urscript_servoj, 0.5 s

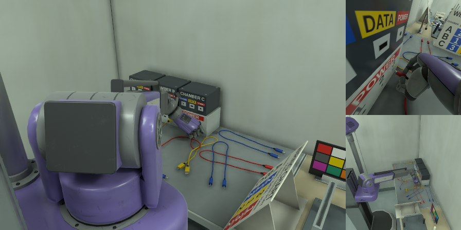R joints -40 69 242 -44 -75 141, 682 345 780, 39 8 -92, 20 -98 -1, 0, tips 19 36 104, 19 59 104, 7 33 73, -8 29 66, -17 30 59. Torso joints 714. Base. Camera -125 -337 1423, 62 63 -46, 71 -71 -2
servoj([-0.6964, 1.2116, 0.242, -0.7741, -1.3135, 2.4523])
rq_move(255)
set_thumb([0.019, 0.036, 0.104])
set_index([0.019, 0.059, 0.104])
set_middle([0.007, 0.033, 0.073])
set_ring([-0.008, 0.029, 0.066])
set_little([-0.017, 0.030, 0.059])
set_torso([0.714])
set_base([0.000, 0.000, 0.0000])

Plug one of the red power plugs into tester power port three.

servoj([-0.6956, 1.2169, 0.244, -0.7737, -1.3175, 2.4481])
rq_move(254)
set_thumb([0.019, 0.037, 0.103])
set_index([0.020, 0.055, 0.102])
set_middle([0.007, 0.033, 0.072])
set_ring([-0.009, 0.029, 0.065])
set_little([-0.016, 0.031, 0.060])
